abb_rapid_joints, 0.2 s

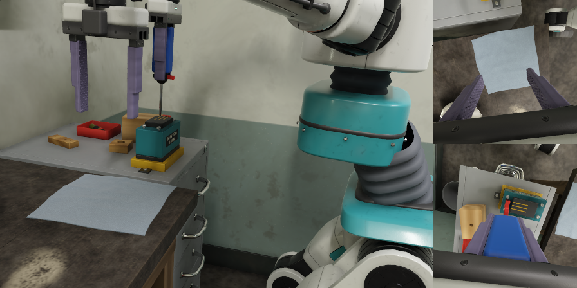R joints 105 7 -92 73 -76 94 -128, 488 9 205, 1 0 -100, -25 97 0, 42. L joints 107 62 -96 109 -79 96 -34, 423 302 179, 0 0 -100, -99 -17 0, 84. Torso joints 271. Base. Camera -1 836 329, 36 -89 -29, -92 -40 7
T_ROB_R: MoveAbsJ [105.2,6.5,-91.9,72.8,-76.2,94.0,-127.7], vmax, fine, tool0;
T_ROB_R: g_MoveTo 42.2;
T_ROB_L: MoveAbsJ [107.2,62.2,-96.1,108.8,-79.5,95.9,-33.7], vmax, fine, tool0;
T_ROB_L: g_MoveTo 84.4;
Set_torso [270.7];
Set_base [0.0,0.0,0.0];

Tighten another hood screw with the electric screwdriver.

T_ROB_R: MoveAbsJ [104.1,6.5,-92.6,72.8,-76.7,93.0,-127.9], vmax, fine, tool0;
T_ROB_R: g_MoveTo 32.0;
T_ROB_L: MoveAbsJ [107.1,62.0,-96.1,108.3,-79.4,95.9,-34.0], vmax, fine, tool0;
Set_torso [269.7];
